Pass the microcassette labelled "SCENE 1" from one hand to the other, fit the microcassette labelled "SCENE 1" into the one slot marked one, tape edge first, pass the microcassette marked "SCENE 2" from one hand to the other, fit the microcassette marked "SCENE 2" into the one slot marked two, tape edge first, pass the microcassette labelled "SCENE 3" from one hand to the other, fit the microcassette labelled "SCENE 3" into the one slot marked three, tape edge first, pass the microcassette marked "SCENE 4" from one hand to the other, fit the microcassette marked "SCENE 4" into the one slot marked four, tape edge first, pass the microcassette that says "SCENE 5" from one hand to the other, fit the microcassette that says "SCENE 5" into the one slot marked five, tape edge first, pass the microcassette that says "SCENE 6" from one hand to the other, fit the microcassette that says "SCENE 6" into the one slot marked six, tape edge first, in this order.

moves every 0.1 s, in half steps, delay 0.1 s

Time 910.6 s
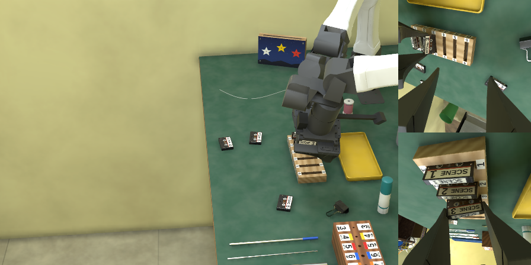C535 R561760596487585450598517503049 L566740563490592538489537408068

R495516499526498476500
R492518498519498473500
R495518499512500477500
R495518499505500485500
hold
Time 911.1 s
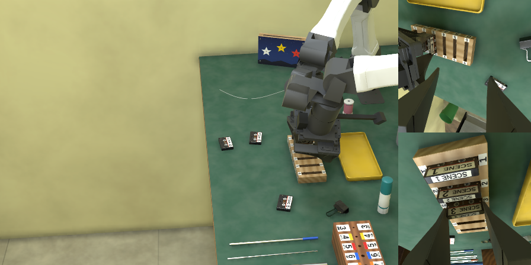C535 R560763595502593463600500505049 L566740563490592538489537408068

R497510499
hold
hold
R497510499502500499512
hold
hold
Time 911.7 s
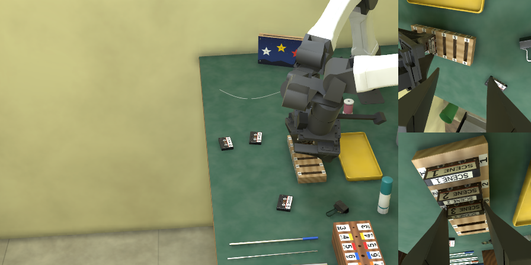C535 R560763595503593463600499505061 L566740563490592538489537408068

hold
R497494499
R497466499500500500500
R490446503500506500500
R480432509500514500500
R466436513500526500507 L500500504497502506500
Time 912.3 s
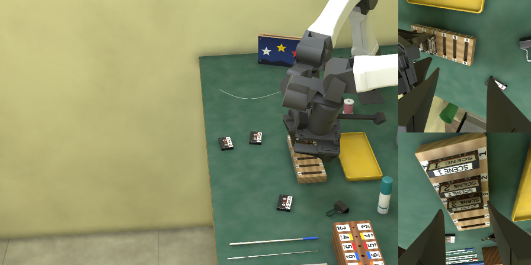C535 R559758595502593463600499504061 L566740563490592538489537408068

R453454515500536500500 L496502516493504516500
R444472516498542501500 L491502528487508526500
R440488516500544500500 L490502538482510533500
R438500517500544500500 L492502542480512537500
R438508517502544499500 L493500543479514540500
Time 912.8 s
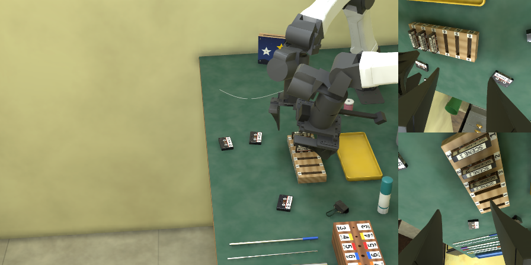C535 R548750599492593463597499477068 L565741568478592531480527406068

R439510519501546497500 L491500544477514541500
R438510517499546498500 L491500544477514541500
R438510517499546498500 L491502544477514541500
R439512519500546500500 L489502545478514538500
R438514517502546499500 L489502545476514539500
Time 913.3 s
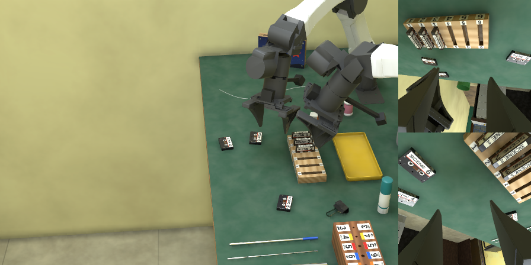C535 R536752603482593468584498446068 L563741577454586520465503407068

R439516519502546499500 L490500547476514539500
R439516519501544497500 L492502546476514539500
R444516523501546497500 L493502548476514539500
R444516523499546498500 L492502546476514539500
R444516523501546497500 L493500548476514539500
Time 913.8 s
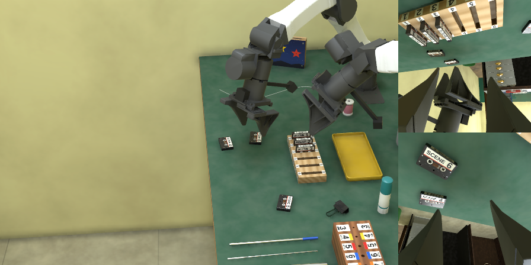C535 R524755607473593476562497422068 L561741587432572513458477412068

R446520522501546497500 L493498548476516539500
R444522518502544499500 L493498548476516539500
R446528519502544499500 L493500548478514538500
R445530520501544497500 L492502546478514538500
R451532519499540498500 L495502540479512533500
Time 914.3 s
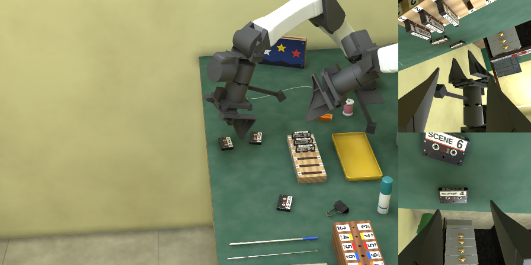C535 R512759611468593486533497406068 L559740598415552511460451423068

R459530517499532498500 L497502532483510526500
R475524512502522499500 L500500523488506519500
R485516506
hold
hold
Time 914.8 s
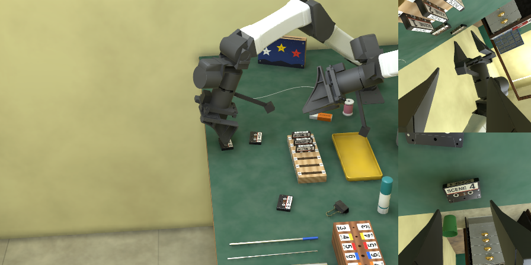C535 R505764613466594491516497401068 L558739603409539512464439430068

hold
R501522502499500498500
R503538501
R504544500
R502532503502500499476
hold
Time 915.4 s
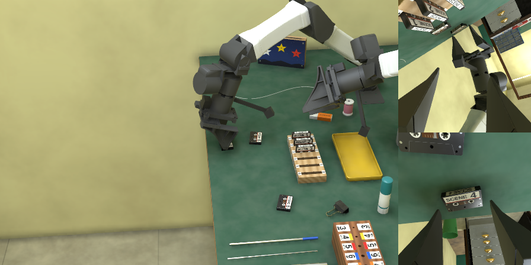C535 R506769612467594491517497401068 L558739603409539512464439430068

hold
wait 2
R501506502500500500494
hold
hold
R505486501493504492500
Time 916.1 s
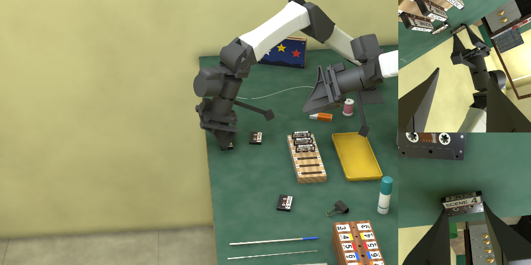C535 R506769612466594491516496401049 L558739603409539512464439430068

R513464499487506485500
R525444495478508478500
R534434492473508476500
R547440489471510473500
R555444487470510469500
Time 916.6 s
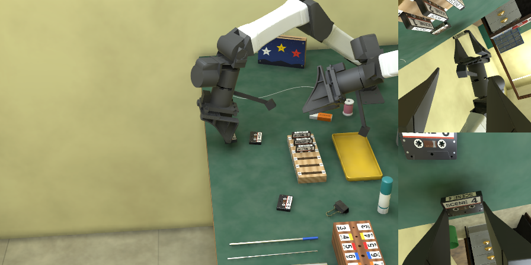C535 R511762612478595480511482402049 L558739603409539512464439430068

R560448484471510466500
R563452485475508464500
R555462487479506468500
R545472490484504472500
R539478492488504475500
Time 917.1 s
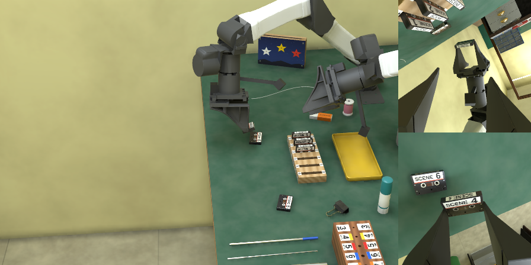C535 R523754609500593464498464407049 L558739603409539512464439430068

R541480491489504476500
R553476488488502470500
R566474490484504463500
R576472489480506461500
R582474483475506461500
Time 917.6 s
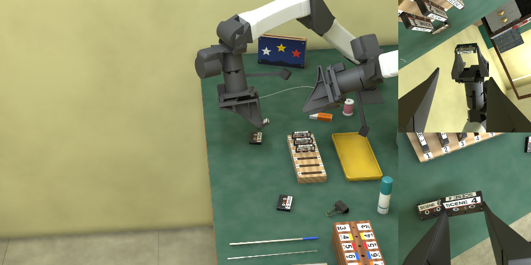C535 R534749606519587455488456411049 L558739603409539512464439430068

R581476484476508463500
R582478483475508464500 L506504499
R585478484475508464500 L526494492504498495500
R585478484476508466500 L548486487508498491500
R571480487480506470500 L556480484512496489500
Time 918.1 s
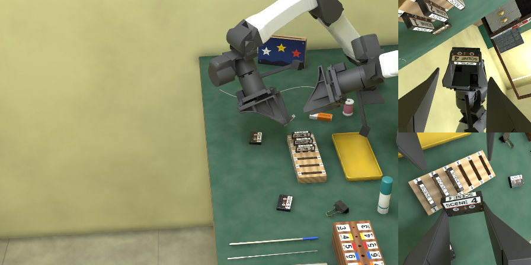C535 R552746603539569439469447421049 L560739603409540512464440429068

R554484490485504478500 L549478486513496490500
R531488494490502487500 L532484491
hold
R506494499
L502494499
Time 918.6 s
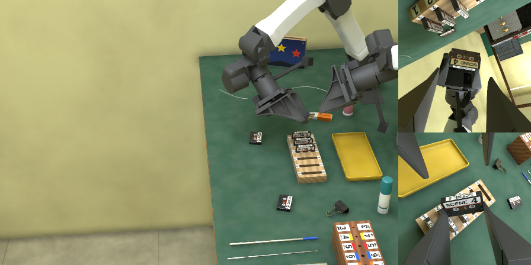C535 R560744601545559433461446426049 L568737600412545513462446425068

L498496501
L485508502500500500500
L471522502499500498500
L462530501
L462532501499500498500
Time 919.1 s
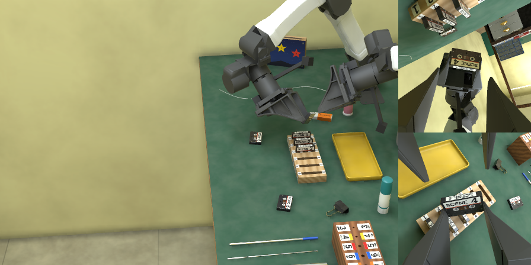C535 R560744601545559433461446426049 L565739601412545513462446425068

L470522503
L480512505
L488506502500500500500
hold
L497506499
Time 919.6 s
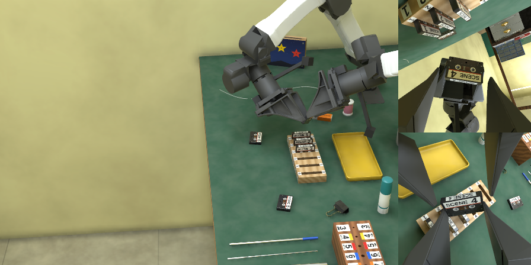C535 R560744601545559433461446426049 L560741601412545513462446425068

L499506498499500498476
L499506498
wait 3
L499504498500500500494
hold
hold
R502494496498500501519
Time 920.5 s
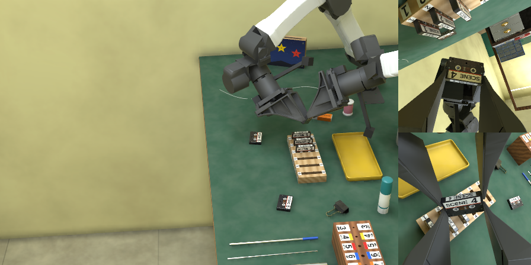C535 R560744601545559433461446426049 L560742602412545513461447425049

hold
hold
R502494499
R501492502 L499504498499502498500
R493484516501498511500 L499504491500510496500
R486476531505494520500 L498502485502520492500
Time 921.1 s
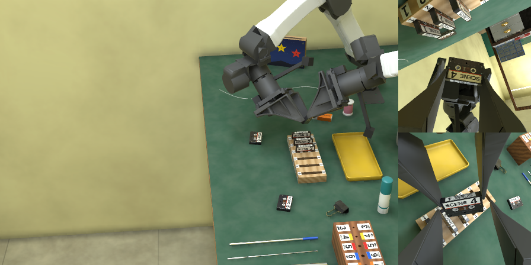C535 R560743602545559433461446426068 L560742601412546514461447425049

R488480539509492532500 L497502479505530488500
R499490538510490538500 L494504478505538485500
R512498532512488541500 L493508476504542484500
R514504533512488541500 L497510474503544485500
R519508529512488541500 L498512473502544483500
